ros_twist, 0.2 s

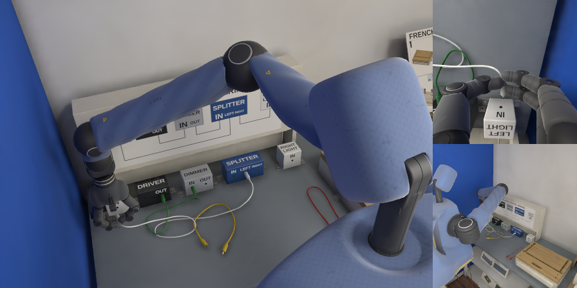R 750 297 50, -2 0 -100, 10 100 0, 0, tips 0 -13 159, 15 3 160, -15 11 160. Base. Camera -168 310 1030, 73 -28 -63, -40 -91 -6

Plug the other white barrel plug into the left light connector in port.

twist: {linear: {x: 0.029, y: -0.006, z: -0.035}, angular: {x: 0.00, y: 0.00, z: 0.00}}
gripper: {position: 0.000}
thumb: {thumb_x: 0.000, thumb_y: 0.000, thumb_z: 0.000}
index: {index_x: 0.000, index_y: 0.000, index_z: 0.000}
middle: {middle_x: 0.000, middle_y: 0.000, middle_z: 0.000}
cmd_vel: {linear: {x: 0.000, y: 0.000}, angular: {z: 0.00}}
